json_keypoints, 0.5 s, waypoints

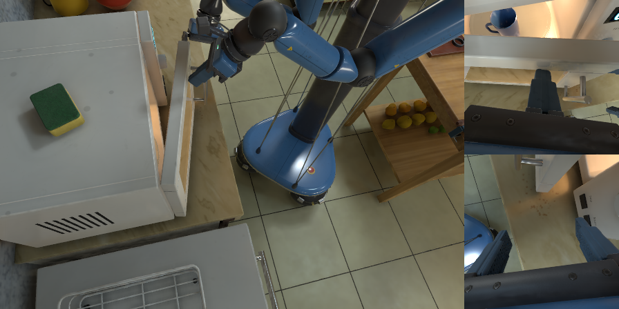R 362 -394 64, 48 6 -88, 62 -73 29, 94. L 512 -292 205, 39 -53 -76, -88 -44 -14, 0. Camera 874 -10 755, -39 -17 -90, -53 85 7
{"right": {"points": [304.0, -400.7, 168.7, 326.4, -352.4, 47.0, 396.8, -435.7, 80.3]}, "left": {"points": [466.0, -228.8, 295.4, 503.5, -296.7, 203.3, 521.2, -287.8, 206.1]}}

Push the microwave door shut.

{"right": {"points": [303.9, -400.7, 168.7, 326.3, -352.4, 47.0, 396.7, -435.6, 80.3]}, "left": {"points": [496.6, -274.1, 294.3, 536.5, -342.6, 203.7, 554.1, -333.8, 206.9]}}
